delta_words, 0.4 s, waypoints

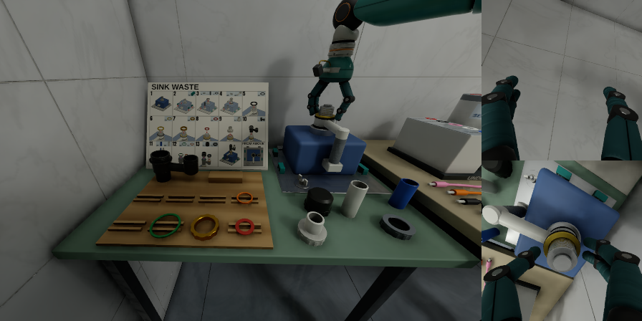R 268 109 515, 1 100 0, -47 0 88, 65, tips 0 -42 145, 12 41 147, -12 40 146. L -145 -622 118, -77 10 63, 20 97 10, 126, tips 0 75 145, 12 -74 147, -12 -74 147. Base. Head -27 29. Camera 280, 0 48 88, 100 0 0

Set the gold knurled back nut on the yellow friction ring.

R left 121 up 5 near 102 ccw 5 open 4t500498500i500501500m500501500 L right 0 B500500500
